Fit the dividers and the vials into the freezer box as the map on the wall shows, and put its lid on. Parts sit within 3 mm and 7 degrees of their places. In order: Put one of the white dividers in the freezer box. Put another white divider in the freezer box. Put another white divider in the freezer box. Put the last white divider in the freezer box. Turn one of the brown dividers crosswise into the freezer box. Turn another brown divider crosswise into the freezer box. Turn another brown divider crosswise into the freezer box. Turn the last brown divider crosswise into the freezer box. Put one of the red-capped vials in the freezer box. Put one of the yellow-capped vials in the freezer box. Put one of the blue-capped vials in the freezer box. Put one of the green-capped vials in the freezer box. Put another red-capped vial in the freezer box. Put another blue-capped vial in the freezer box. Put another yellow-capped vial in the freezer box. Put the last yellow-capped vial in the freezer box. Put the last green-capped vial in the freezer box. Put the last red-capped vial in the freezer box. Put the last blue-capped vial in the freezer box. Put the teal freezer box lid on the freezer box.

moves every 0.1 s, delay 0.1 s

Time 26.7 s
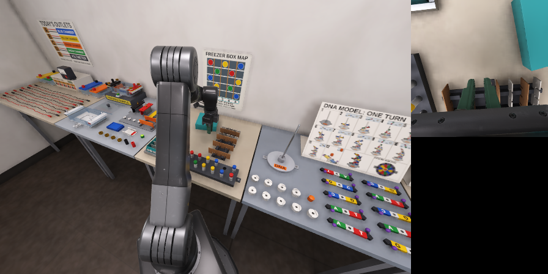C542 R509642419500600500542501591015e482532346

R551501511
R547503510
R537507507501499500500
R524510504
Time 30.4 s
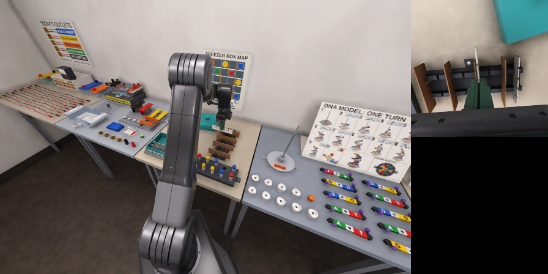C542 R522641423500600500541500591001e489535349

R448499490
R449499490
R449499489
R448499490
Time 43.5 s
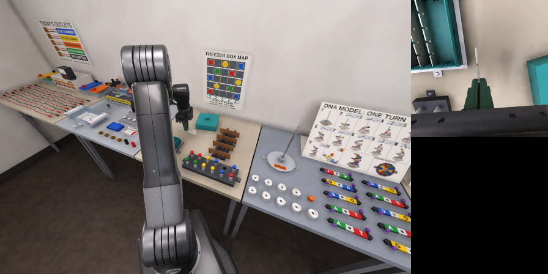C542 R469641421500600500541500591001e465531344

R450501485
R459503488
R471505492
R485507496
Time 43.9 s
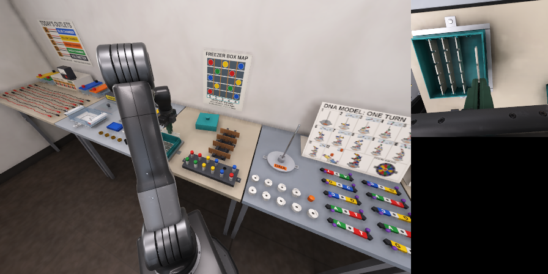C542 R448641415501600500541500591001e456529340

R496508498
R500505499
hold
hold
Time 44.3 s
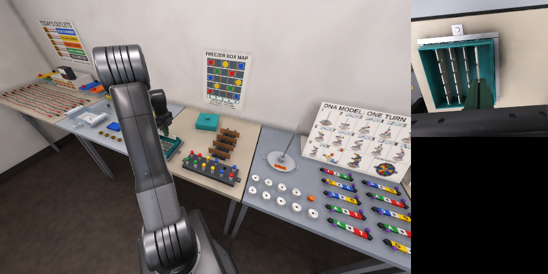C542 R444645414500600500541500591001e454530340

hold
hold
hold
R501499499
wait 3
R500500500
R500501500
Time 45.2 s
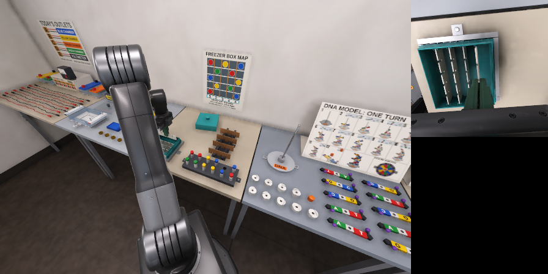C542 R444645414500600500541500591001e454530341

R500503500
R500504499
R500504499
R500504499
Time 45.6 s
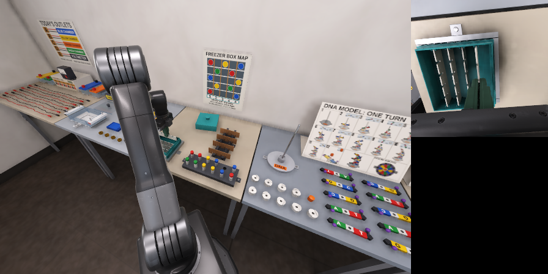C542 R444646415500600500541500591001e453531341

R500505499
R500505499
R500505499
R500505499
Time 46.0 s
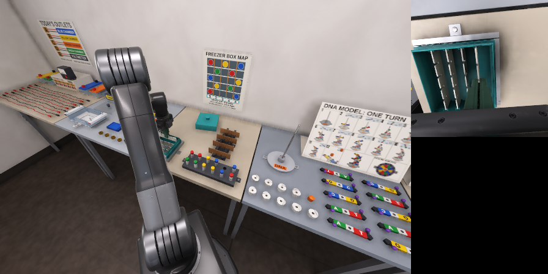C542 R444648415500600500541500591001e453532342

R500507499
R500499499
hold
hold
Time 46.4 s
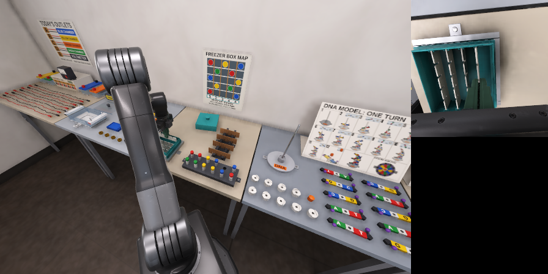C542 R444648415500600500541500591001e453532343

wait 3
R501496499
R501493499
R501491498
R500491498
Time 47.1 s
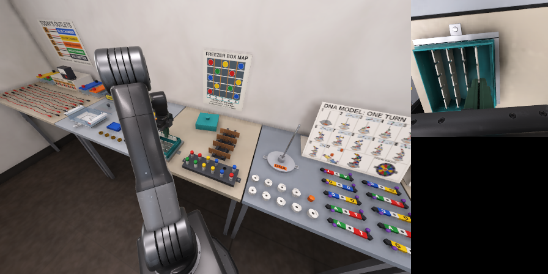C542 R444647415500600500541500591001e453531342

R500494499
hold
hold
hold
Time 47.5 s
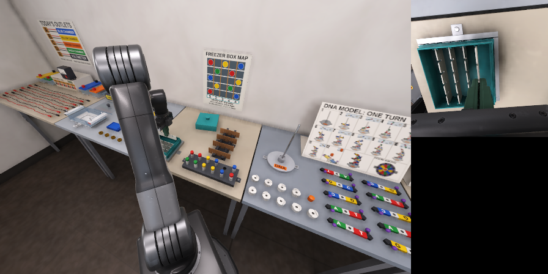C542 R444645414500600500541500591001e454530341

R500500499
R500501499
R500502499
R500504500
R500505500
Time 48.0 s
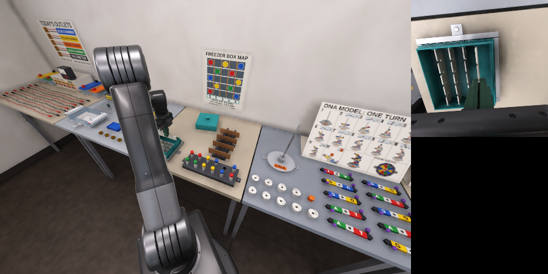C542 R444646415500600500541500591001e454531341

R500504499
R500504499
R500505499
R500505499
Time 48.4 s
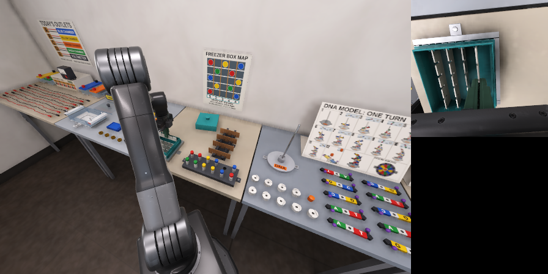C542 R444648415500600500541500591001e453532342

R500505499
R500505499
R500505499
R500505499
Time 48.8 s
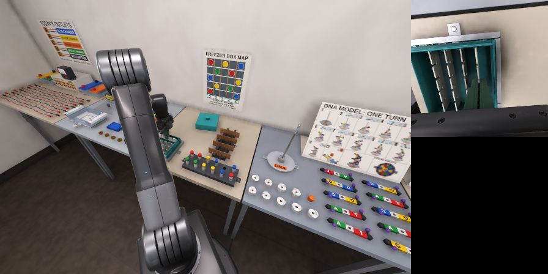C542 R444651415500600500541500591001e453533343

R500505499
R500504499
R500504499
R501505499
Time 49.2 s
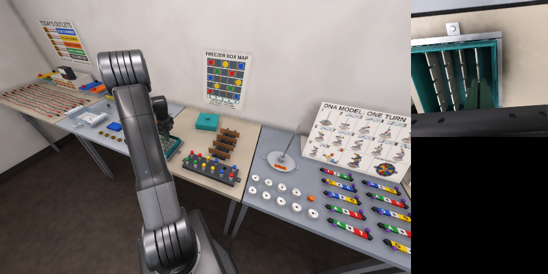C542 R444653415500600500541500591001e452534344

R501505499
R500505499
R500505499
R500505500
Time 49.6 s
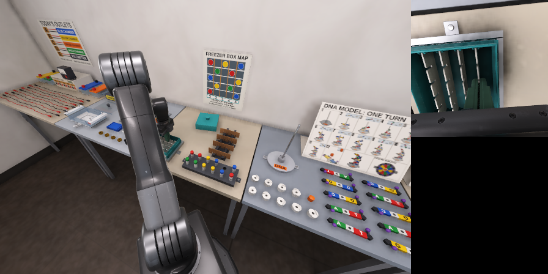C542 R444655415500600500541500591001e452535346

R500507500
R500500499
hold
hold
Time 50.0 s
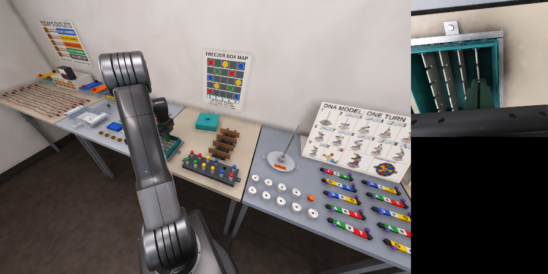C542 R444655415500600500541500591001e452535346

hold
hold
hold
R500500499500500500514
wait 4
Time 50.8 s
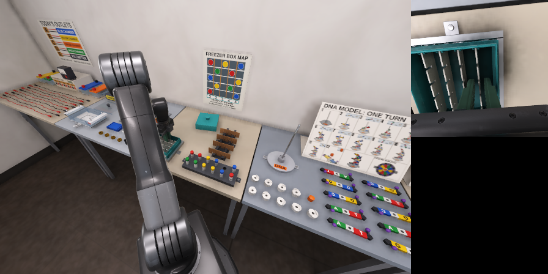C542 R444655414500600500541500591015e452535346

hold
R500492499
R500478499
R508470497
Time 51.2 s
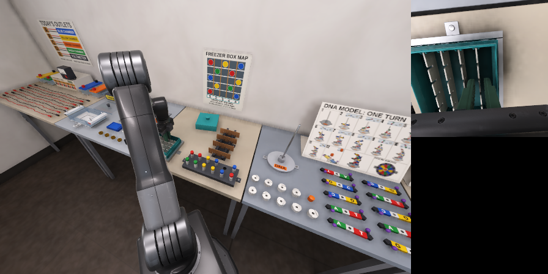C542 R444653414500600500541500591015e452534345

R523472492
R537480487
R544489484
R547496483
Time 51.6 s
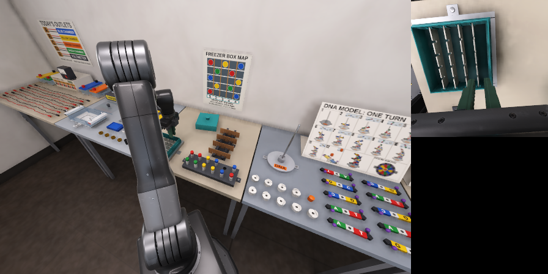C542 R455643411500600500541500591015e458528338

R547499483
R547500483
R547500483
R547499483
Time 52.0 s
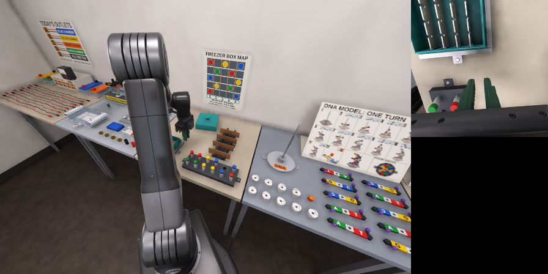C542 R476642404500600500541500591015e468524334

R547499483
R547500482
R547500483
R547500483
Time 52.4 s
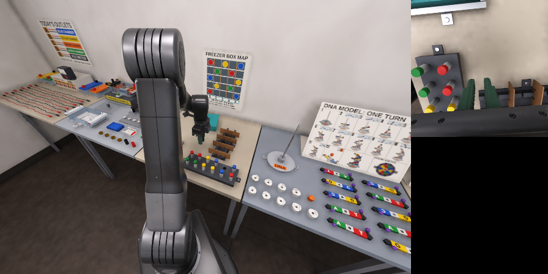C542 R497642396500600500541500591015e477522331

R545502484
R539505486
R529508489
R517509492
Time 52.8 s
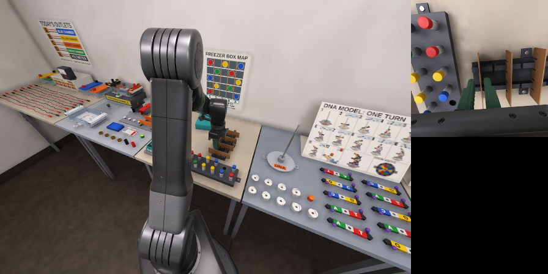C542 R515644390499600500541500591015e485522330

R507509496
R501507499
hold
hold
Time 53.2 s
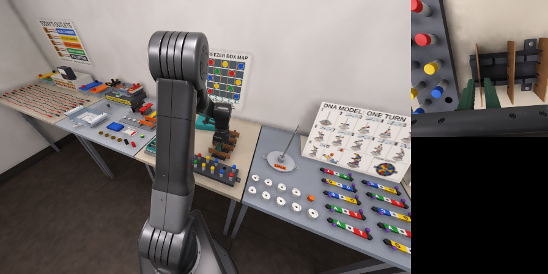C542 R519648389500600500541500591015e488523332

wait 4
R499499499
hold
hold
R499506499
R499512499
